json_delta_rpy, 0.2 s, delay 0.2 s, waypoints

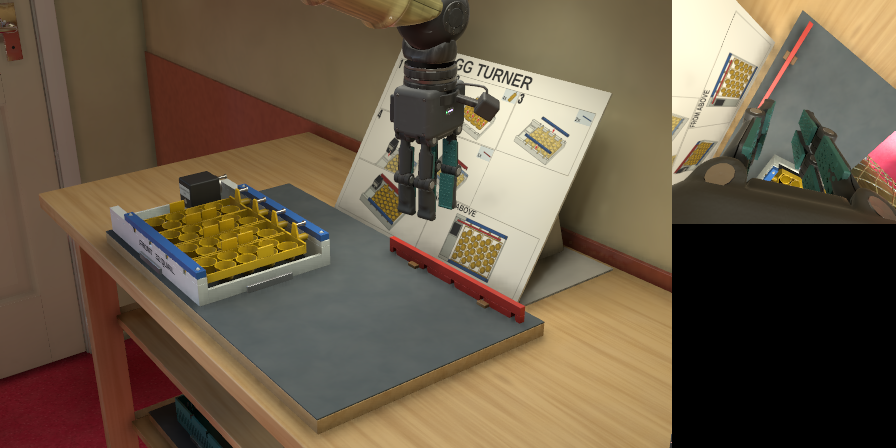R 788 -672 151, 0 0 -100, -100 4 0, 34. Camera -108 -1208 573, 73 56 -40, 60 -80 -2

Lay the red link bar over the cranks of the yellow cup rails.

{"arm": {"position": {"x": -1.9, "y": -88.0, "z": -0.4}, "rotation": {"roll": -0.6, "pitch": -0.2, "yaw": -15.2}}}
